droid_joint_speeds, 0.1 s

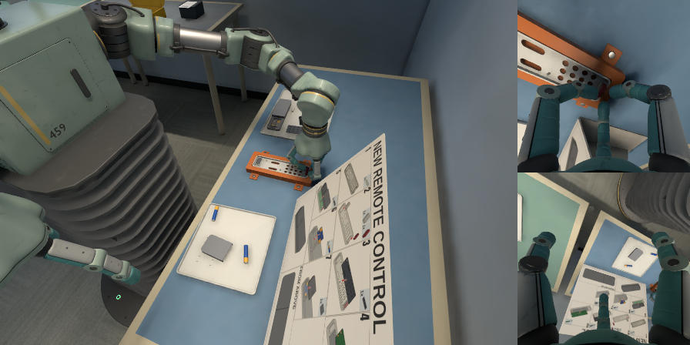R joints 101 54 -70 123 -123 141 109, 374 -254 293, 0 0 -100, 0 100 0, 142, tips 0 -82 147, 71 41 147, -71 41 147. L joints 69 39 -76 84 -141 109 71, 551 257 24, 0 0 -100, 46 89 0, 19, tips 0 18 133, 15 -9 132, -15 -9 132. Torso joints 328. Base. Camera 647 -253 598, -30 59 -75, 92 39 -6

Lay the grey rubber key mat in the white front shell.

[0.00, 0.00, 0.00, 0.00, 0.00, 0.00, 0.00, 0.00, 0.000, 0.000, 0.000, 0.000, 0.000, 0.000, 0.000, 0.000, 0.000, 0.16, -0.07, -0.03, -0.02, 0.03, 0.14, -0.02, 0.87, 0.000, 0.000, 0.000, 0.000, 0.000, 0.000, 0.000, 0.000, 0.000, 0.000, 0.000, 0.000, 0.00]
